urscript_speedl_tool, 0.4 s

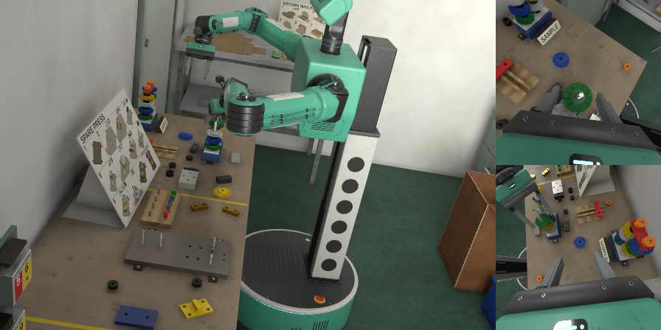R -91 738 2155, -5 82 -58, -100 0 10, 60. L 14 840 1960, -23 82 52, 92 0 40, 73. Base. Camera 1771, 7 46 89, 99 -15 0

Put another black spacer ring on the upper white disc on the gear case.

speedl(in_tool([-0.022, 0.023, 0.003, 0.13, -0.10, -0.21]), a=5) # right
rq_move(157) # right
speedl(in_tool([-0.041, -0.015, -0.063, 0.04, -0.01, -0.06]), a=5) # left
rq_move(87) # left
set_base([0.000, 0.000, 0.000])
